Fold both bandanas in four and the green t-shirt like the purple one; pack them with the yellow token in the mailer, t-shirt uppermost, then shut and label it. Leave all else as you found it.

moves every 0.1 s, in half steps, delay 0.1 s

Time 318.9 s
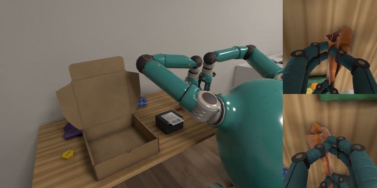C523 R585613496491598517547519414000t500494645i512502646m488504647e661557512 L560613483491598517453481586000t500508645i512491647m488492647e497546445

R521530468488500491500 L516528463487502493500
R522530469488502491500 L515530464487500493500
R521530472489502492500e502510503 L514530467487500493500
R521530472489502492500e502510503 L514530467488500495500
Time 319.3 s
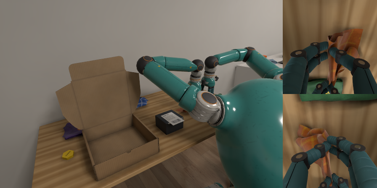C523 R589619489495600508548509413000t500494645i512502646m488504647e661560513 L564618476496600509453490588000t500508645i512491647m488492647e497548447

R521530472489502492500e500514504 L514530467488502495500
R519532473490502494500e500516504 L512532468488502495500
R519530476492502493500 L511530471488500495500
R518528479492502493500 L512528473491500496500
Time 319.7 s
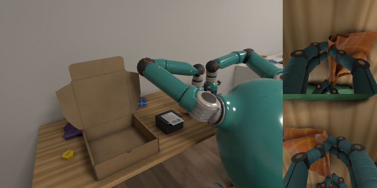C523 R593625482499600500548501412000t500494645i512502646m488504647e660562514 L568625470500600501453499588000t500507645i512491647m488492647e498551450

R516526480 L509526475494502497500
R515526482496502497500 L508524477495502498500e505504509
R515522485496500497500 L507522480
R514520488 L506518483497500499500
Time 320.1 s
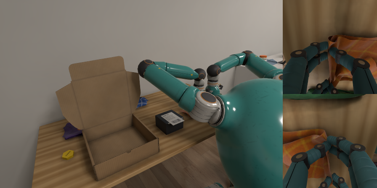C523 R595631477501600496548496412000t500494645i512502646m488504647e660566515 L570630465502600497453504588000t500507645i512491647m488492647e498553452

R510518490498502497500 L502516483
R509514491 L501514486496502500500
R510512492 L502512487496502500500
R509510495 L501510490
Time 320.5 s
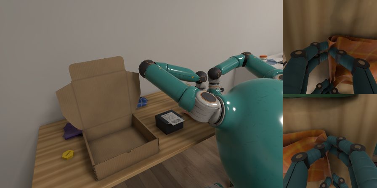C523 R597634475502600495548494412000t500494645i512502646m488504647e659568515 L572633462503600495453505588000t500507645i512491647m488492647e499554454

R508506498
R506504499 L499504494
R505504502
hold
